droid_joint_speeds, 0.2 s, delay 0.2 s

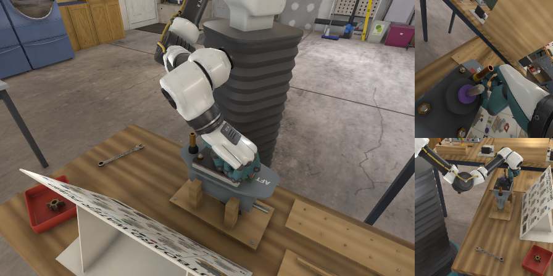R joints 21 39 84 62 -78 -42, 500 -412 190, -1 0 -100, 78 63 0, 0, tips 15 36 105, 22 57 107, 6 43 70, -10 40 62, -21 40 56. Torso joints 450. Base. Camera 781 -631 562, -70 38 -61, 47 88 1

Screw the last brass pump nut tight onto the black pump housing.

[0.84, -0.25, -1.10, 0.16, -1.05, -1.89, 0.94, 0.000, 0.000, 0.000, 0.000, 0.005, -0.001, 0.000, 0.000, 0.000, 0.000, 0.000, 0.000, 0.000, 0.000, 0.000, 0.000, 0.000, 0.000, 0.00]
